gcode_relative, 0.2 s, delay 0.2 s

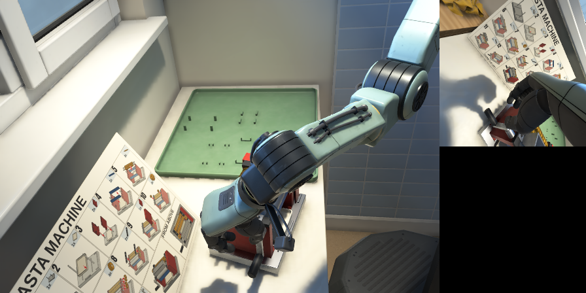R 59 653 134, 14 -33 -93, 69 71 -15, 27, tips 16 32 148, 31 78 150, 8 78 150, -13 48 80. Base. Camera -366 913 720, 70 -40 -59, -56 -82 -11

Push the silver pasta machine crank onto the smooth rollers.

G91 G1 X-0.4 Y0.4 Z1.7 A0.0 B0.0 C0.0 S25.1
